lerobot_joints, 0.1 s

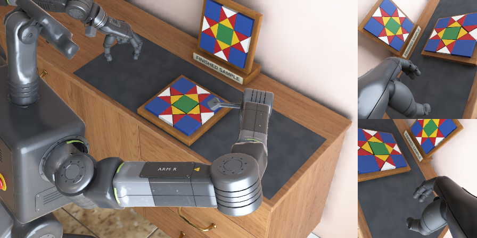R joints 125 53 -121 99 107 -40 -7, 562 -208 113, 0 0 -100, 70 71 0, 43, tips 15 18 124, 24 76 125, 6 76 125, -10 40 66, -22 39 59. L joints 122 72 -111 122 78 -51 28, 477 251 115, 0 -1 -100, -89 46 0, 63, tips 15 -8 125, 24 -85 125, 6 -86 125, -10 -40 66, -21 -39 60. Torso joints 169. Camera -265 -959 1292, 43 54 -72, 78 -63 0
{"right_j1.pos": 124.8, "right_j2.pos": 52.5, "right_j3.pos": -121.1, "right_j4.pos": 99.0, "right_j5.pos": 106.7, "right_j6.pos": -39.6, "right_j7.pos": -6.5, "right_grip.pos": 45, "right_thumb_x.pos": 15.0, "right_thumb_y.pos": 17.8, "right_thumb_z.pos": 124.3, "right_index_x.pos": 23.7, "right_index_y.pos": 75.5, "right_index_z.pos": 125.2, "right_middle_x.pos": 6.0, "right_middle_y.pos": 76.1, "right_middle_z.pos": 125.0, "right_ring_x.pos": -9.8, "right_ring_y.pos": 40.1, "right_ring_z.pos": 66.0, "right_little_x.pos": -21.6, "right_little_y.pos": 38.8, "right_little_z.pos": 59.2, "left_j1.pos": 121.8, "left_j2.pos": 71.7, "left_j3.pos": -111.5, "left_j4.pos": 122.4, "left_j5.pos": 78.4, "left_j6.pos": -51.3, "left_j7.pos": 28.2, "left_grip.pos": 65, "left_thumb_x.pos": 14.7, "left_thumb_y.pos": -7.8, "left_thumb_z.pos": 124.5, "left_index_x.pos": 23.9, "left_index_y.pos": -85.4, "left_index_z.pos": 125.3, "left_middle_x.pos": 6.1, "left_middle_y.pos": -85.6, "left_middle_z.pos": 125.1, "left_ring_x.pos": -9.7, "left_ring_y.pos": -40.1, "left_ring_z.pos": 65.7, "left_little_x.pos": -21.2, "left_little_y.pos": -39.5, "left_little_z.pos": 59.7, "t1.pos": 168.7}

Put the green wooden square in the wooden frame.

{"right_j1.pos": 124.9, "right_j2.pos": 52.6, "right_j3.pos": -121.0, "right_j4.pos": 99.1, "right_j5.pos": 106.7, "right_j6.pos": -39.7, "right_j7.pos": -6.5, "right_grip.pos": 45, "right_thumb_x.pos": 14.8, "right_thumb_y.pos": 17.2, "right_thumb_z.pos": 124.3, "right_index_x.pos": 23.9, "right_index_y.pos": 75.9, "right_index_z.pos": 125.2, "right_middle_x.pos": 5.9, "right_middle_y.pos": 76.1, "right_middle_z.pos": 125.0, "right_ring_x.pos": -9.8, "right_ring_y.pos": 40.0, "right_ring_z.pos": 66.0, "right_little_x.pos": -21.4, "right_little_y.pos": 38.9, "right_little_z.pos": 59.3, "left_j1.pos": 122.3, "left_j2.pos": 73.3, "left_j3.pos": -111.5, "left_j4.pos": 122.9, "left_j5.pos": 77.6, "left_j6.pos": -52.9, "left_j7.pos": 29.8, "left_grip.pos": 65, "left_thumb_x.pos": 14.7, "left_thumb_y.pos": -8.0, "left_thumb_z.pos": 124.5, "left_index_x.pos": 23.8, "left_index_y.pos": -84.7, "left_index_z.pos": 125.3, "left_middle_x.pos": 6.1, "left_middle_y.pos": -85.7, "left_middle_z.pos": 125.6, "left_ring_x.pos": -9.7, "left_ring_y.pos": -40.2, "left_ring_z.pos": 65.7, "left_little_x.pos": -21.4, "left_little_y.pos": -39.9, "left_little_z.pos": 59.2, "t1.pos": 168.4}
